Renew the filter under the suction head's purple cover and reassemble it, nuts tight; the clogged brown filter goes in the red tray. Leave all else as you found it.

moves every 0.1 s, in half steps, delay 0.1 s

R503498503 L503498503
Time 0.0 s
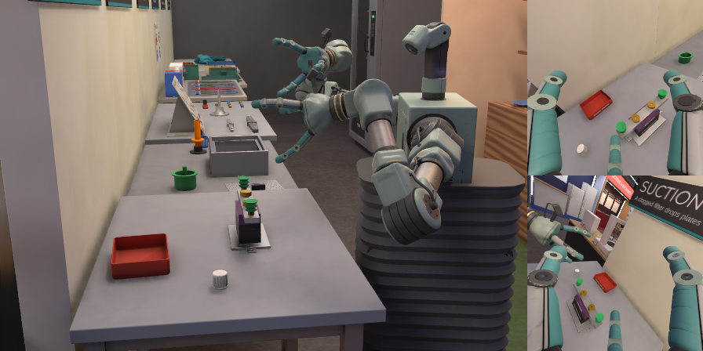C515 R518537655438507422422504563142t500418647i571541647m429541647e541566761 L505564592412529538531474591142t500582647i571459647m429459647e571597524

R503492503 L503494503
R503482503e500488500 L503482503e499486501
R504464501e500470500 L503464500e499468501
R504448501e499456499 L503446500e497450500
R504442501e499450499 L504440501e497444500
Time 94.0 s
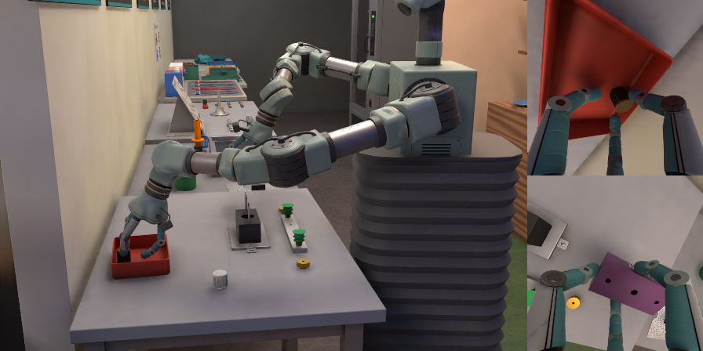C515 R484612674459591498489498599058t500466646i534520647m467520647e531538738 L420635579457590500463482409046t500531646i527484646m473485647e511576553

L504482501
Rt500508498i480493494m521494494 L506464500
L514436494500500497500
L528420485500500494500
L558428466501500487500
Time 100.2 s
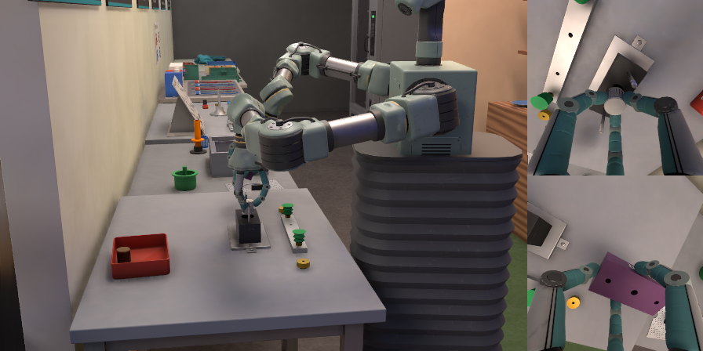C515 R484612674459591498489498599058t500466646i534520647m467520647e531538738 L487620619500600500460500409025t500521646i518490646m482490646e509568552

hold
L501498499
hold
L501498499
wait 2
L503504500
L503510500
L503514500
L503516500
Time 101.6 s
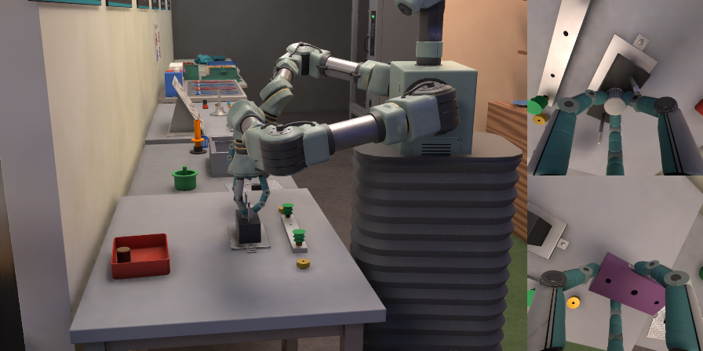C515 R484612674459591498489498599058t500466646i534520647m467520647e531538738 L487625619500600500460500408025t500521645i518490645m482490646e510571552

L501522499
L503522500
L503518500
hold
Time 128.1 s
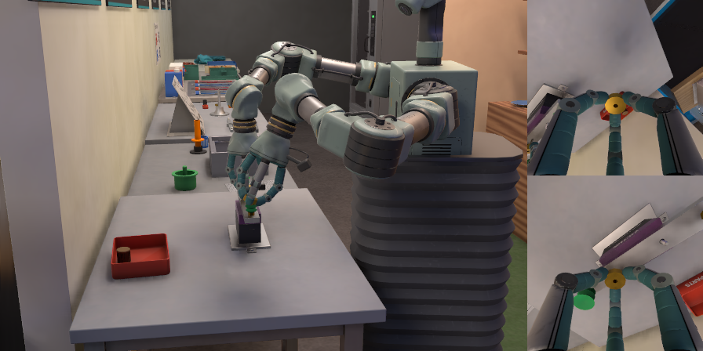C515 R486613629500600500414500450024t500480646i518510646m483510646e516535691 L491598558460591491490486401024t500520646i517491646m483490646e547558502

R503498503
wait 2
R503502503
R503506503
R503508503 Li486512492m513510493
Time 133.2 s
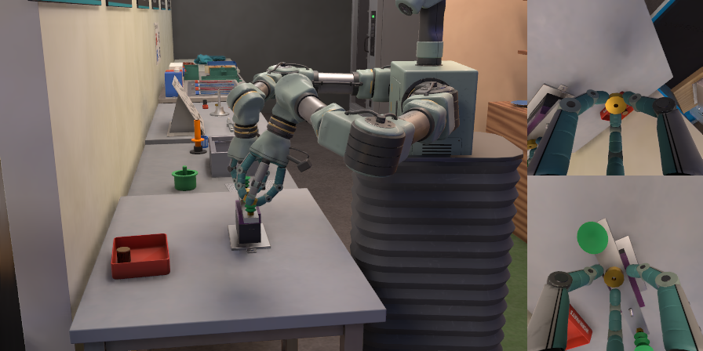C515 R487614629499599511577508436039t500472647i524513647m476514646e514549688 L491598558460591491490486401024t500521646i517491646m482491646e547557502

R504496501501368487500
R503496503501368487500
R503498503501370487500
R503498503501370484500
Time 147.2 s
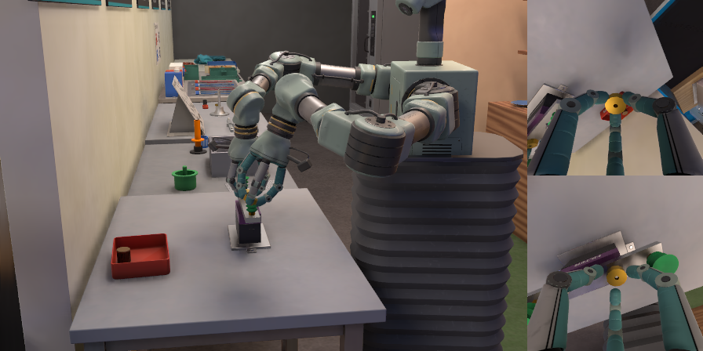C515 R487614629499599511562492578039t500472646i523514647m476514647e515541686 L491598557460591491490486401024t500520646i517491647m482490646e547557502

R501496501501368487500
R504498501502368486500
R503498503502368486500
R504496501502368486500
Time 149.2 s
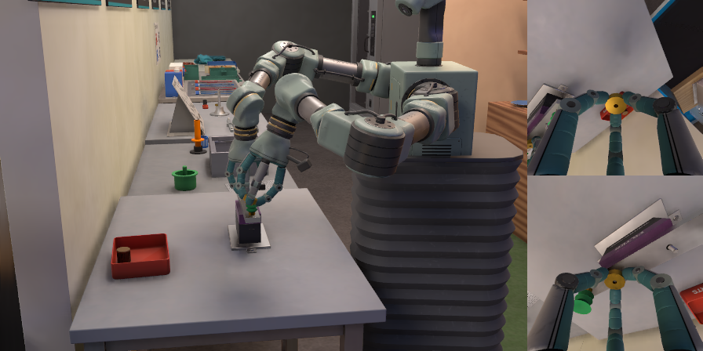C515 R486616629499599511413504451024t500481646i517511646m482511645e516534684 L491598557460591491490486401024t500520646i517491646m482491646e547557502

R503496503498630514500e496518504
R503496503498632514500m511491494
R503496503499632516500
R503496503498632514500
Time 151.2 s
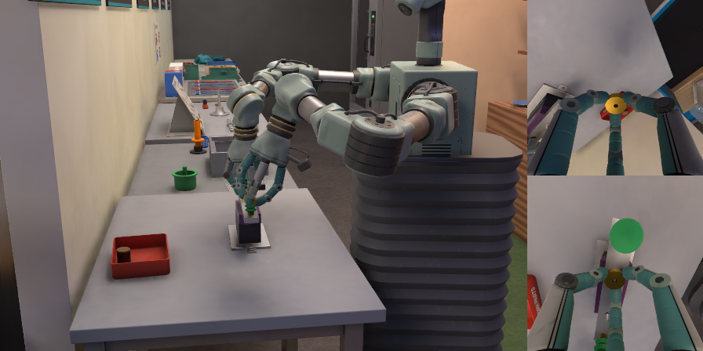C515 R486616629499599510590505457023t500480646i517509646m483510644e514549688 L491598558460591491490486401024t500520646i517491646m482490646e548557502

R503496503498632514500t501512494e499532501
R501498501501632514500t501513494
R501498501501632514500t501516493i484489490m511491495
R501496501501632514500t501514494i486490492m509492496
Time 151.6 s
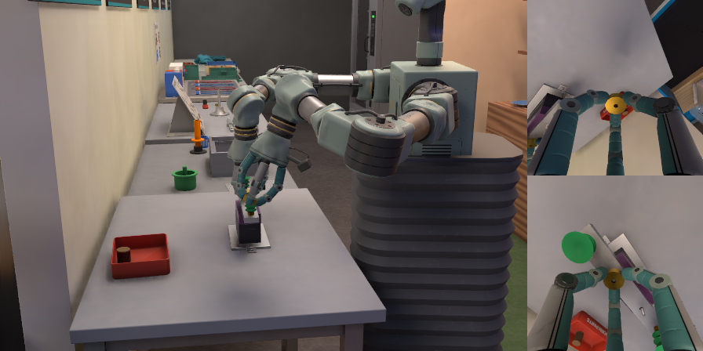C515 R487616629499599510531510405024t500479647i516510646m482509645e514554688 L491598557460591491490486401024t500520646i517491646m482490646e547557502

R503496503498628514500t501510495i490492494m507494497
R503496503498610511500t500504499i496497499m502498499
R503496503500582508500t500499500i501501500m500500499
R503496503500530503500t500498500i502501500m499501500
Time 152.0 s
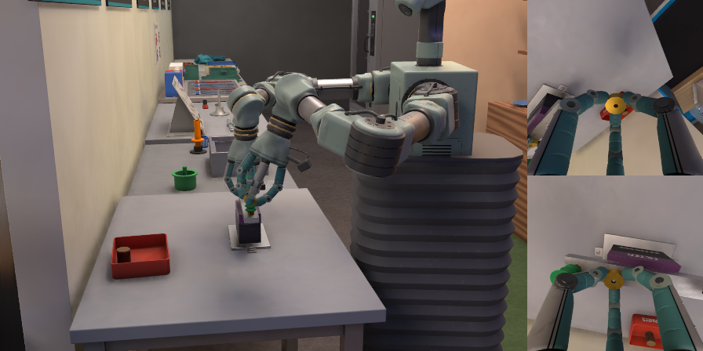C515 R486616629499600510459509409025t500479647i516510646m481510645e514558689 L491598557460591491490486401024t500520646i517491646m482490646e547557502

R503496503501478499500t500497500i502502500m497501500
R503494503501426493500t500496500i503502500m496501500
R504494501501396490500t500495500i506503500m495503501
R503494500501378487500m497502501
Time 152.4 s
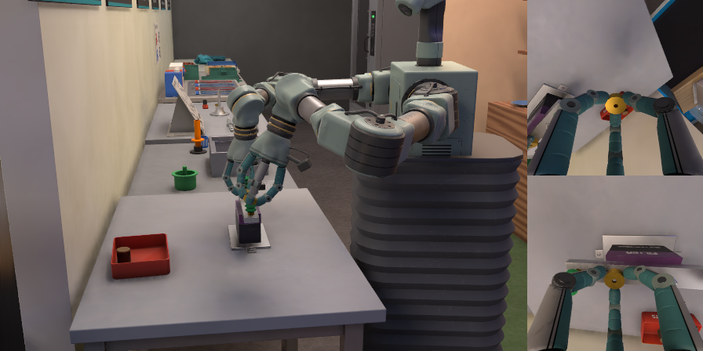C515 R486615629499599511466510406032t500475647i519512646m478511645e514557688 L491598558460591491490486401024t500520646i517491646m482490646e547557502

R503494500501374487500m499501501e500476492
R503494500502372486500
R503496500501372487500i501500500m500501500
R503496503501372487500
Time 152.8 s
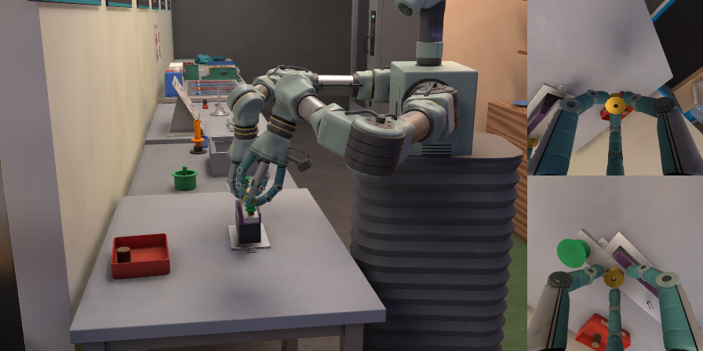C515 R486615629499599511549510414040t500472647i524514646m476513646e514550688 L491598558460591491490486401024t500520646i517491646m482490646e547557502

R503496503501374487500
R503498503502374486500
R503498503502372486500
R503498503501372487500
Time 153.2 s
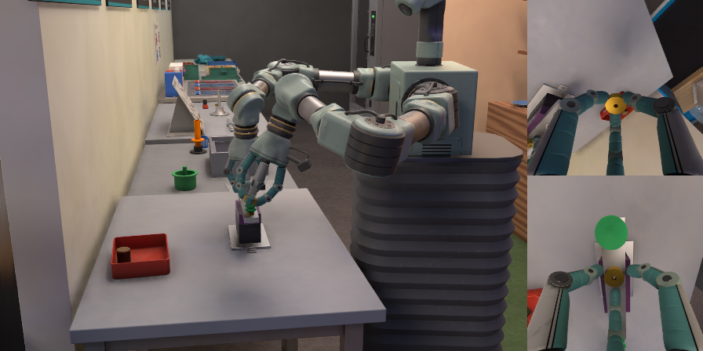C515 R486615629499599511596504473040t500472647i524514646m476514646e514546687 L491598558460591491490486401024t500520646i517491646m482490646e547557502

R503496503501372487500
R503496503501372487500e501490493
R501496501501372487500
R501498501501372487500
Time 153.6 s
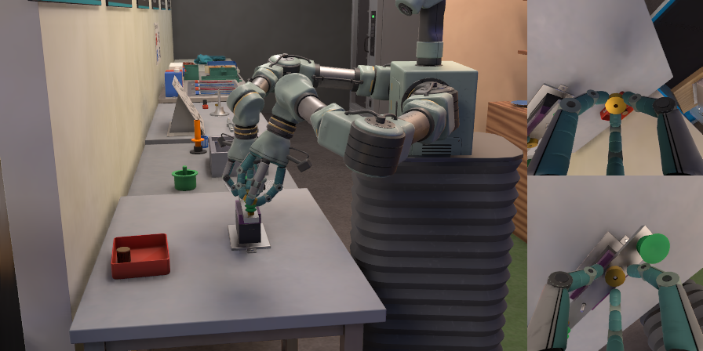C515 R487615629499599511587496549040t500472647i523514646m476514646e515543687 L491598557460591491490486401024t500520646i517491646m482490646e547557502

R500498503501374487500
R503498503502374486500
R503496503502372486500
R504496501501372487500
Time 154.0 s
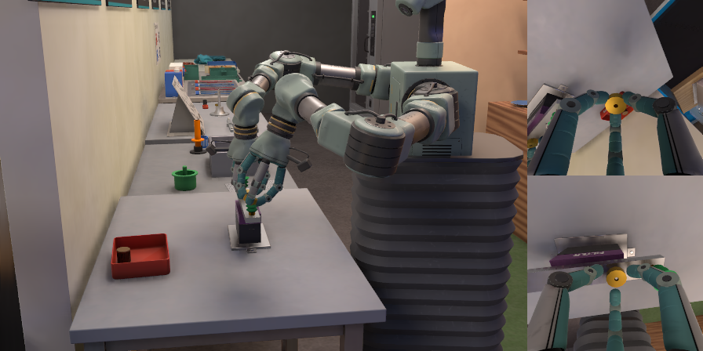C515 R486615629499599511536490593040t500472647i524514646m476514646e515540686 L491598558460591491490486401024t500520646i517491646m482490646e547557502

R503498503501372487500
R503498503501372487500
R502500504502372486500
R503500503502372486500
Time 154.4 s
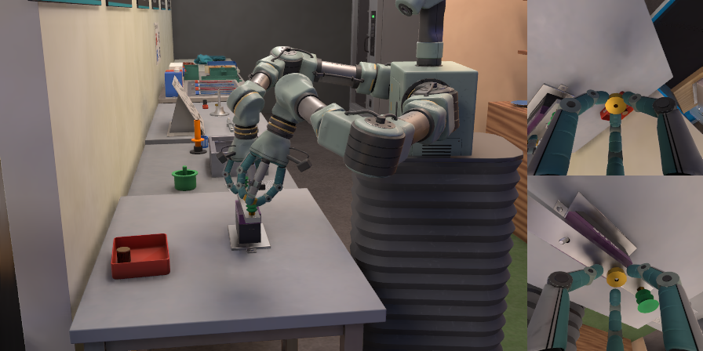C515 R486615629498599511450490586040t500472647i524514646m476514646e516537685 L491598557460591491490486401024t500520646i517491646m482490646e547557502

R502502504502374486500t500505499i497498500m503498500
R503500503501372487500t500506499i496498500
R502500504501380487500i496498500m504499500
R502500504500416492500t500505500i496498500m499503501
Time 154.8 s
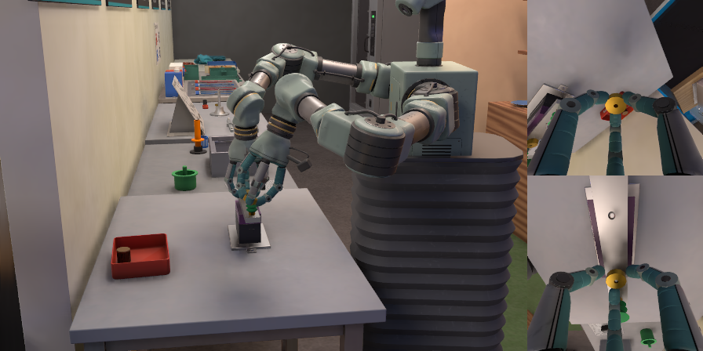C515 R487615629499599511407495536033t500476646i522513646m478511646e516535684 L491598557460591491490486401024t500520646i517491646m482490646e547557502

R502500504500458494500i496498500
Rt500504500i496498500
Rt500499500i496498500m499500500
Rt500504498i496497498m506497498
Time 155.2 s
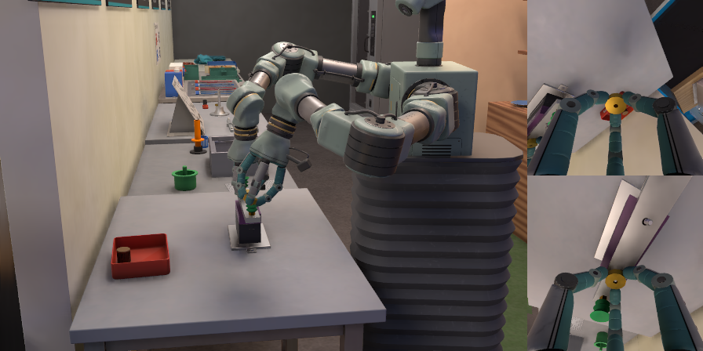C515 R486616629499599511400499499029t500479647i518511647m478513647e516535684 L491598558460591491490486401024t500520646i517491646m482490646e547557502

R503498503499506501500t500511495i488492493m514492494
R503498503499542504500t500513495i486491492m516491493
R503496503499584510500t500510496i488493494m511493495e497514503
R503496503499614513500t500511495i486492492m512492494
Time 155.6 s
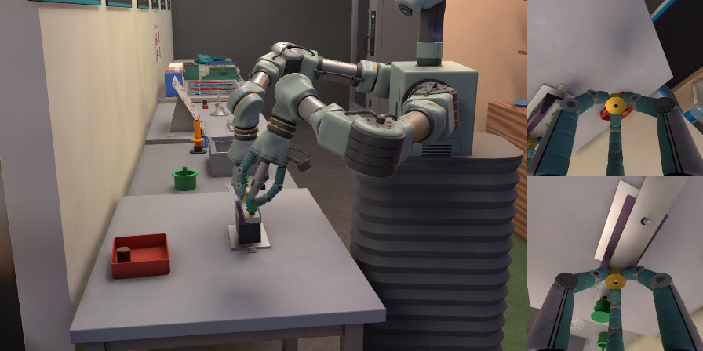C515 R486616629499599510401498513025t500481646i517510646m482511645e516536684 L491598557460591491490486401024t500520646i517491646m482490646e547557502

R503496503499622513500m511492494
R503498503499624513500
R503496503498626514500i484492492
R503496503498626514500
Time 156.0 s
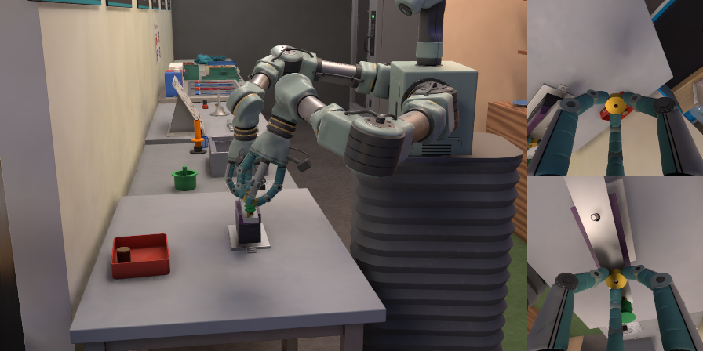C515 R486616629499599511436491576024t500481646i518510646m482512645e515538685 L491598557460591491490486401024t500520646i517491646m482490646e547557502

R503496503498626514500m510491495
R503496503499626513500t500512495i482491490m512490494
R504496504501626514500t500514493i480490488m514489492
R504496504501626514500t500516493i478488487m516488491e497522500
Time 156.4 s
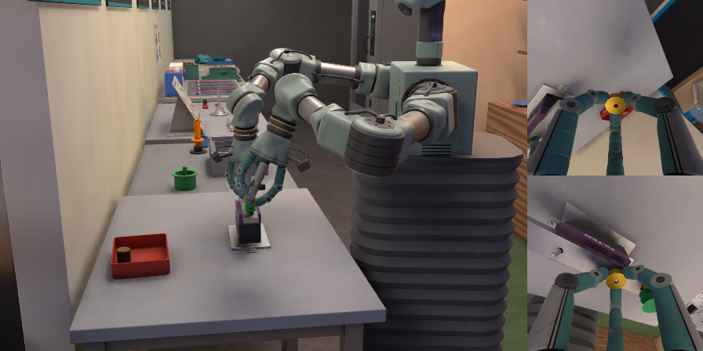C515 R486616629499599510508490599024t500481646i518510647m483511645e515540686 L491598557460591491490486401024t500520646i517491646m482490646e547557502

R504496504501626514500i477489486
R504496504498626514500m515489491
R506496503499626513500m514489492
R506496503499626513500
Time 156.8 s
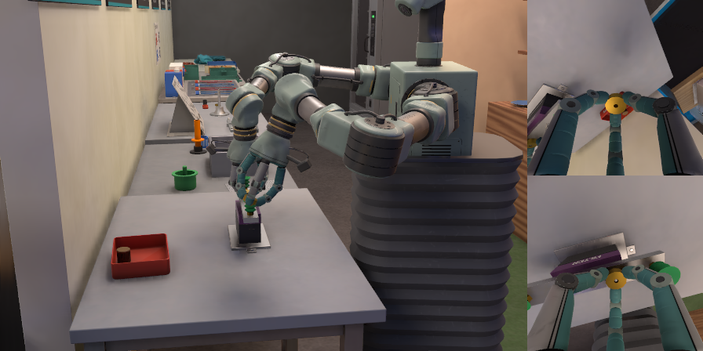C515 R486616629499600510575494566023t500481646i518509646m483511644e514543687 L491598557460591491490486401024t500520646i517491646m482490646e547557502

R506496503501626514500
R506496503501626514500
R506496503499626513500
R506496503499626513500
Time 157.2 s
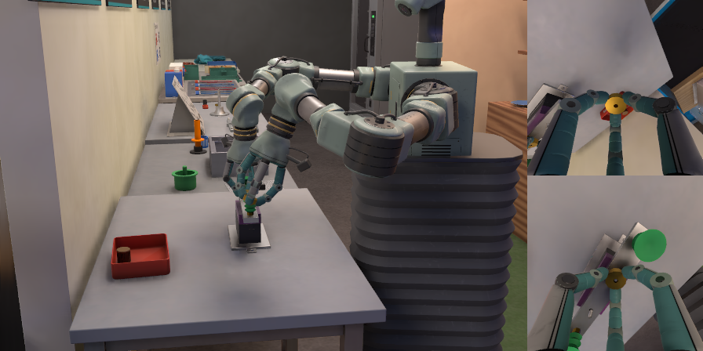C515 R486616629499599510600502495023t500480646i518509646m483510644e514546688 L491598558460591491490486401024t500520646i517491646m482490646e547557502

R506496503499626513500t501517491m513490493e497530494
R506498503499626513500
R507496501499622513500
R507496501499604510500
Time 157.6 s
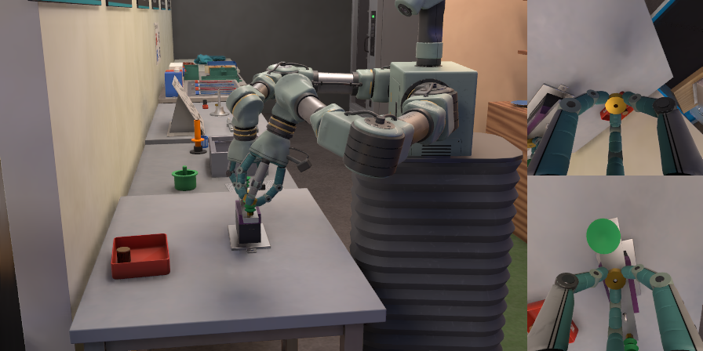C515 R486616629499600510568508427024t500480646i519507646m484511644e514551689 L491598557460591491490486401024t500520646i517491646m482490646e547557502

R506496500500580508500t501517491i477494487m511486493
R504496498502550504500t501517492i476497488m509483493
R504496498 Lt501485494i487513492m509509495
Rt501516492i476499488m508481493
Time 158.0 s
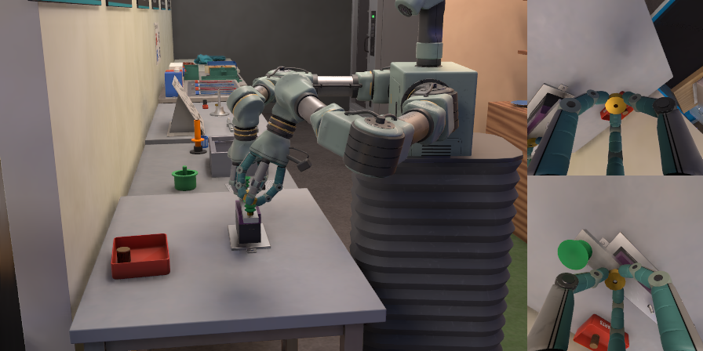C515 R486616629499599510529510405023t500481646i518504645m485514644e514553689 L491598558460591491490486401024t500520646i517491646m482490646e547557502

hold
Rt501517492i475500488m507480493
R503496500500504500500t501517492i475501488m507479493
R503496500499522501500t501517492i474501488
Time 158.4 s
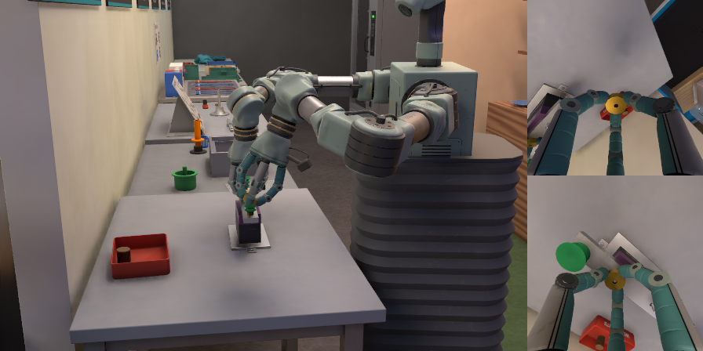C515 R486616629499599511527510404023t500481646i518504645m484513644e514553689 L491598558460591491490486401024t500521646i517491646m482491646e547557502

R503496500499542504500t501517491m508479492
R503496500500552506500t501517492i475501488
R503496500500550506500t502517492i475502488
R503496500499536504500t502517491m509479491
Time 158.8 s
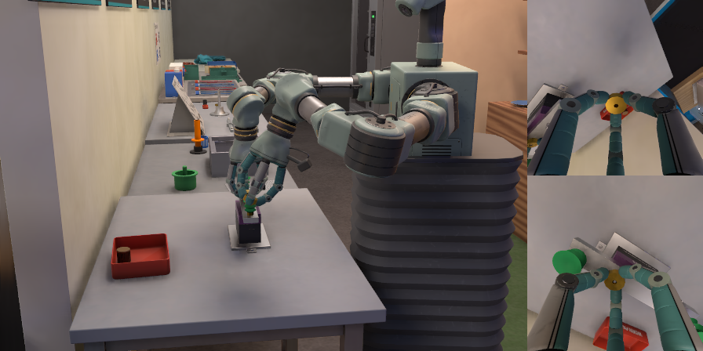C515 R487616629499599510505511401022t500481646i517505645m483512645e514555689 L491598558460591491490486401024t500521646i517491646m482491646e547557502

Rt502516491i474503487
Rt502516492m510478491
Rt502516492i474504488
Rt502516492
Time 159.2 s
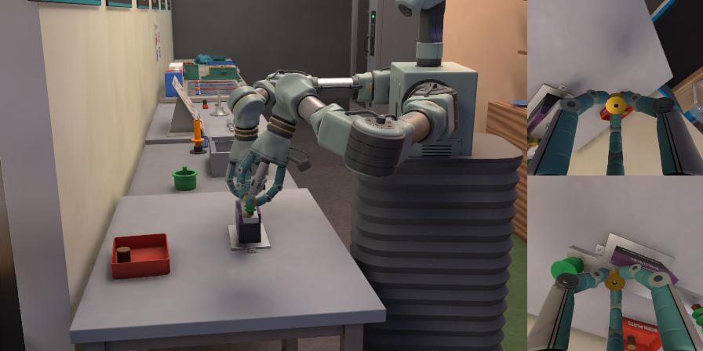C515 R487616629499599510493510401022t500482646i517505645m482512645e514555689 L491598558460591491490486401024t500521646i517491646m482491646e547557502

R500496500500504500500t502516492m511478490
R500496500500522503500t502516492i475504488
R500496500500544506500t502516492
R500496500500554506500t502516492
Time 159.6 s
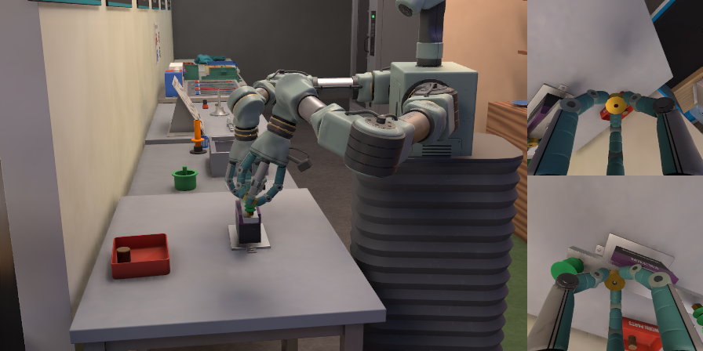C515 R487616629499599510487510401022t500482646i517505645m482512645e514556689 L491598558460591491490486401024t500521646i517491646m482491646e547557502

R500496500500552506500t502516492 Lt501485492m510508495
R500496500499536504500t502516492
Rt502516492
Rt502516492i475505489
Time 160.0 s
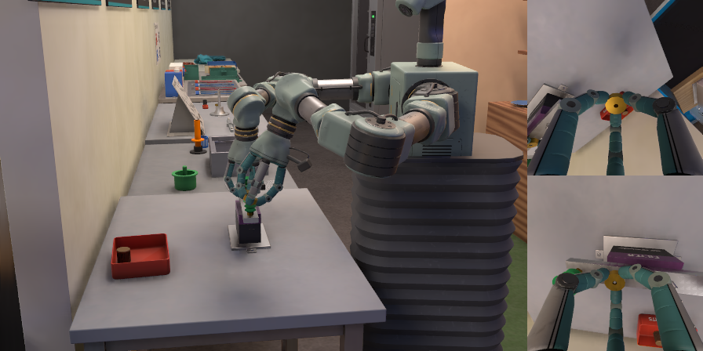C515 R487616629499599510461509408023t500482646i517504645m482513645e514557689 L491598557460591491490486401024t500521646i517491646m482491646e547557502

R500496500500504500500t502516492
Rt502516492m511476489
Rt502516492
Rt501512494i481501492m512484492
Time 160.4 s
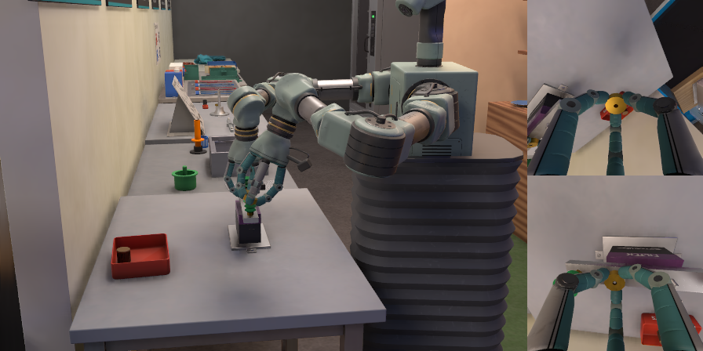C515 R487616629499599510460509409023t500482646i517504645m482513645e514557689 L491598558460591491490486401024t500521646i517491646m482491646e547557502

R499496501500492500500t500504498i494500498m504494498 L502498510501498499500
R500494500500482500500t500499500i500501500m499500500 L501498523504494496500
R500492500t500498500i501502500m497500500 L498500547508488491500
R501484499t500497500i502503500m496501500 L496500570511482485500
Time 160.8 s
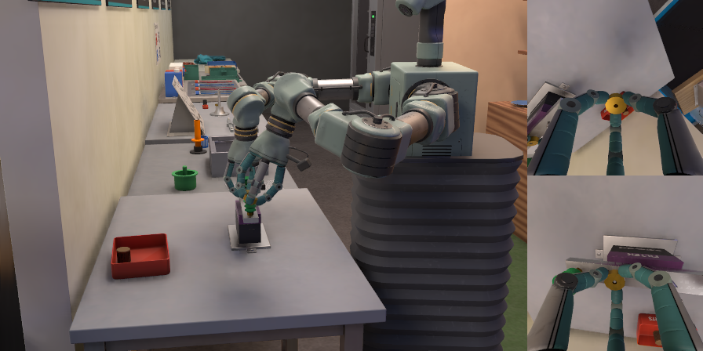C515 R487616629499599511467510406027t500479646i519504645m481514646e514557689 L491598561463592492493489401024t500521646i517491646m482491646e544558504

R501464499t500497500i502503500m496502500 L495502595512476481500
R503440503500498500500t500496499i504505500 L494504611513472477500
R508416521497494503500t500488500i511510501m489505501 L494504619514470475500
R516406545498488509500t500481501i516513502m484507501 L494504619514468475500e417504595
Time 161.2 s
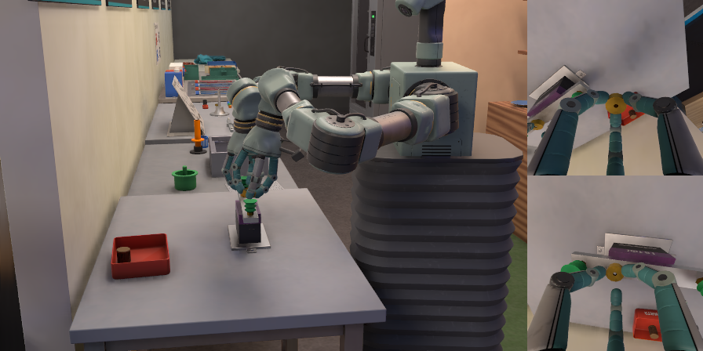C515 R486609629498599510468509406035t500475646i522508645m477516646e514553688 L490599576474596494506495400024t500521646i517491646m482491646e532558514

R527420581495482514500i513511501m487505501 L496504618513466474500e425496597
R534444609495476520500t500491500m493503500e521478632 L496504618510468474500
R537468628494472524500 L495512609509470476500
R539480635496470526500i502502500 L495518598508474480500
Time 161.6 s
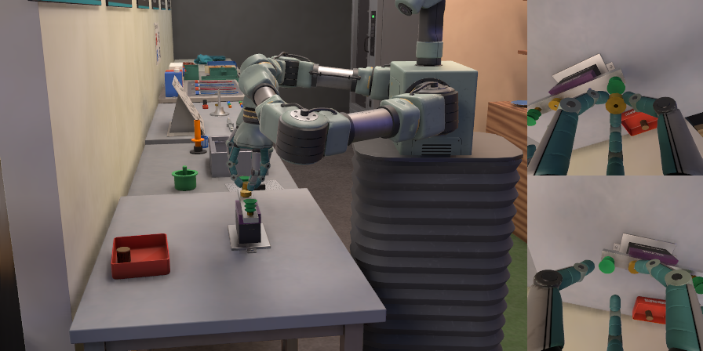C515 R491596646485599506481503402068t500457647i536520647m463521647e517544711 L489601599493600498527500404024t500521646i517491646m482491646e515559536

R540486634497470527500i501501500 L496522567505480486500
R539486630499472528500 L500522538502488491500
R540486623500474527500 L502514515
R535486610503476524500
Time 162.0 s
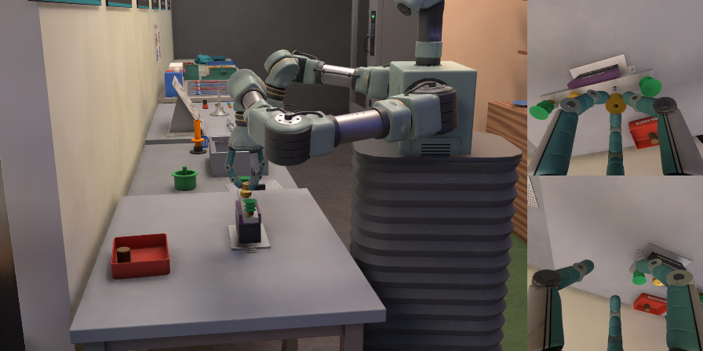C515 R496594667470595500496499400070t500457646i537521647m463521647e525545731 L489605608500600500536500407024t500521646i517491646m482491646e512562544

R528490585502482518500 L503500500
R518494557502488513500
R509496529 L501498499
hold
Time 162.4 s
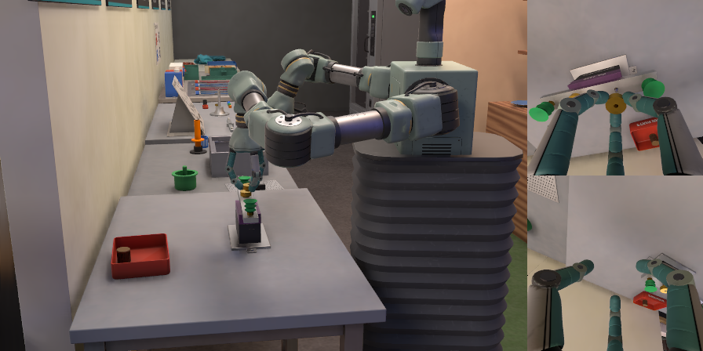C515 R500593681460591497507500400070t500457646i537521647m463521647e538546750 L489605609500600500536500407024t500521646i517491646m482491646e512563544

hold
R503498497500500500500
hold
hold
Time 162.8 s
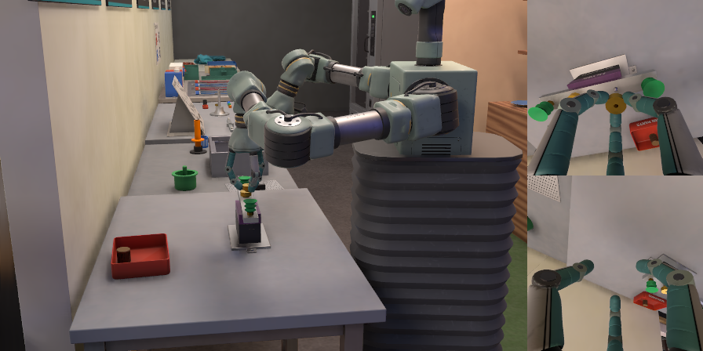C515 R500592682459591497508501400070t500457646i537521647m463521647e540546751 L489605609500600500536500407024t500521646i517491646m482491646e512563544

hold
L503496497
hold
R503498497
hold
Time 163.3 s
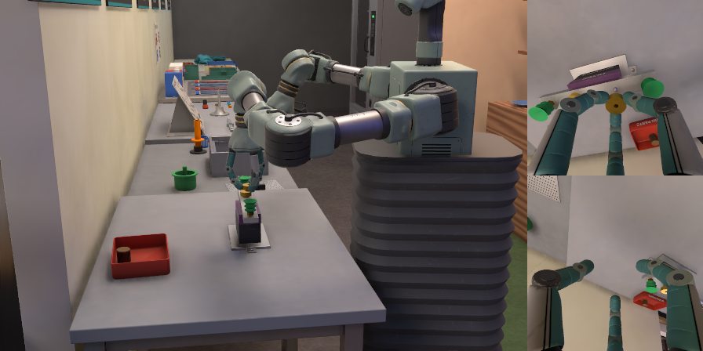C515 R500593682459591497508500400070t500457646i537521647m463521647e540546751 L489605608500600500536500407024t500521646i517491646m482491646e512563544

hold
hold
L501510499
L501522501
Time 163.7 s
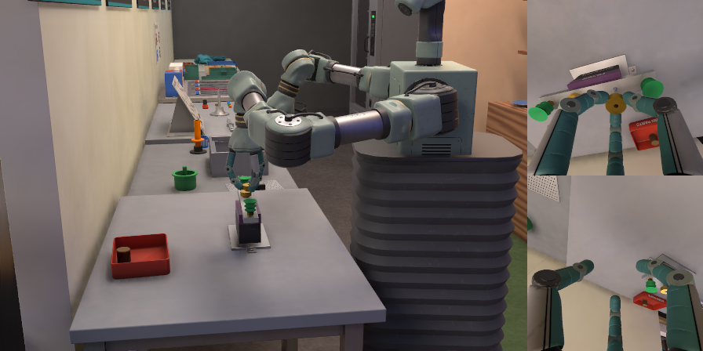C515 R500593682459591497508501400070t500457646i537521647m463521647e540546751 L489605608500600500536500407024t500521646i517491646m482491646e512563544

L501532501
L501532501
L503526500
L503520500
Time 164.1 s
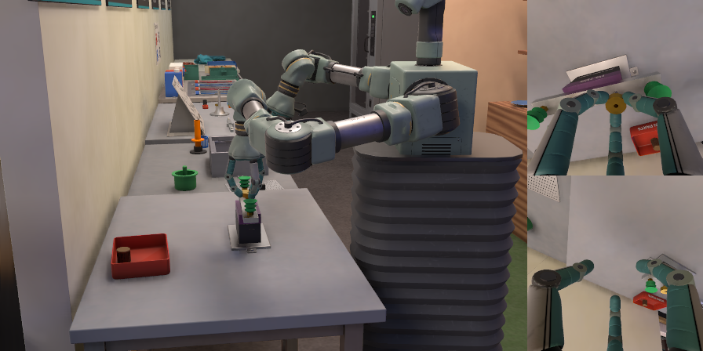C515 R500593682459591497508501400070t500457646i537521647m463521647e540546751 L488611609500600500536500407024t500521646i517491646m482491646e512567544

hold
hold
hold
L501502499
L501506499
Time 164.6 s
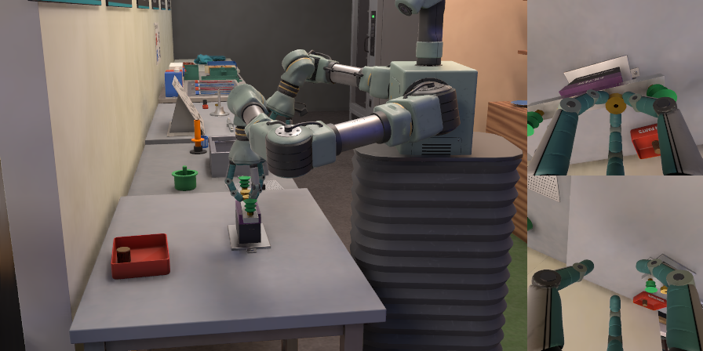C515 R500593682459591497508501400070t500457646i537521647m463521647e540546751 L489613609500600500536500407024t500521646i517491646m482491646e513569544

L501510499
L503508500
hold
L503500500
